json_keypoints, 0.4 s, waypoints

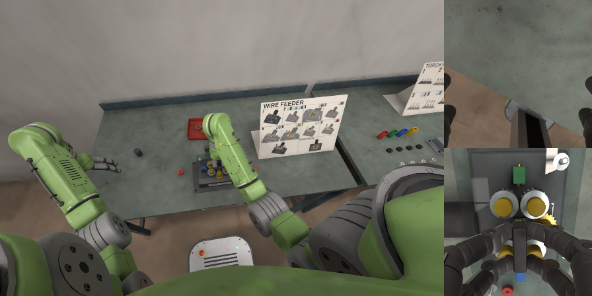R 462 -44 135, 0 0 -100, -100 0 0, 8, tips 18 -10 146, 18 14 145, -18 14 146, -18 -10 146. L 419 424 208, 0 0 -100, 49 -87 0, 126, tips 18 74 147, 18 -74 147, -18 -74 147, -18 74 147. Base. Head -8 58. Camera 102 -8 830, 52 -8 -85, -14 -99 0
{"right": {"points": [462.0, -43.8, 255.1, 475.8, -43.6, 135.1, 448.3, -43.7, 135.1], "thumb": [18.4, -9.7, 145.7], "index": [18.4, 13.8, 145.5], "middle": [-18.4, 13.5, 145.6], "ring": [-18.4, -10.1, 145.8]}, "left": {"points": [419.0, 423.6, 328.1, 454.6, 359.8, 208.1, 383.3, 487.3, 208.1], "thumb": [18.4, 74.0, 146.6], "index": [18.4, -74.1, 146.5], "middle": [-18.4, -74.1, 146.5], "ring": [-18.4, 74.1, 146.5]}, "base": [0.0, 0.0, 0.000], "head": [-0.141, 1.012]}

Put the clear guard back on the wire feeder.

{"right": {"points": [462.1, -44.1, 252.8, 471.8, -43.9, 132.8, 451.8, -44.2, 132.9], "thumb": [18.3, 10.9, 134.3], "index": [18.4, -15.9, 129.2], "middle": [-18.4, -15.8, 129.3], "ring": [-18.4, 17.0, 130.7]}, "left": {"points": [418.9, 423.5, 328.1, 454.3, 359.8, 208.0, 383.4, 487.5, 208.2]}, "base": [0.1, 0.1, 0.000], "head": [-0.143, 1.009]}
